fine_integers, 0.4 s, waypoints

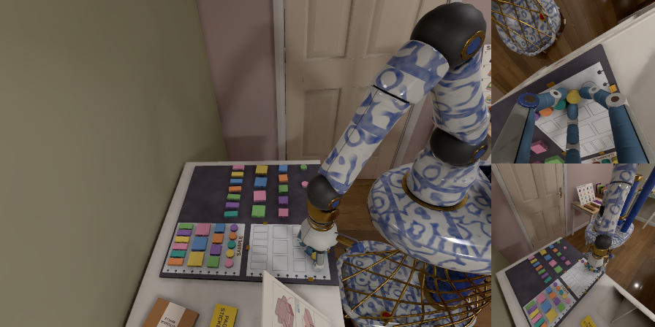R 395 182 23, 0 0 -100, 86 51 0, 22, tips 0 -19 146, 18 9 146, -16 9 146. Base. Camera 473 565 715, 14 -72 -68, -99 -9 -11
39499,18176,2341,15554,27251,33,2215,0,-1888,14637,1751,947,14642,-1625,872,14648,0,0,0

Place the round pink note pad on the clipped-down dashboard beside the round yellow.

39522,18226,2618,15555,27253,20,2632,0,-2023,14646,1924,1037,14649,-1909,964,14654,-1,19,1
